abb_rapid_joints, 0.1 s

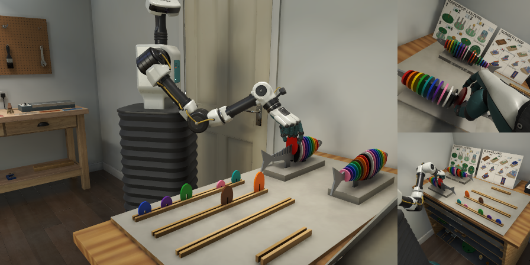R joints 35 -4 85 -17 -82 39, 620 -238 143, 15 16 -97, 80 -60 2, 30, tips 15 16 124, 15 76 125, 6 45 62, -10 43 56, -22 42 51. Torso joints 414. Base. Camera 565 -1468 439, -25 94 -22, 97 25 -1
MoveAbsJ [35.3,-3.6,84.7,-17.2,-81.6,38.7], vmax, fine, tool0;
g_MoveTo 29.6;
Set_thumb [14.6,16.0,124.2];
Set_index [14.7,76.5,125.0];
Set_middle [6.5,44.7,62.4];
Set_ring [-9.9,42.9,55.8];
Set_little [-21.9,42.0,50.7];
Set_torso [414.1];
Set_base [0.0,0.0,0.0];

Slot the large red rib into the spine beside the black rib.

MoveAbsJ [34.9,-3.6,84.2,-17.1,-80.7,39.0], vmax, fine, tool0;
g_MoveTo 14.4;
Set_thumb [15.3,27.7,122.5];
Set_index [15.9,64.8,123.2];
Set_middle [6.5,44.8,62.3];
Set_ring [-10.0,43.1,55.7];
Set_little [-21.6,42.0,50.6];
Set_base [0.0,0.1,0.0];
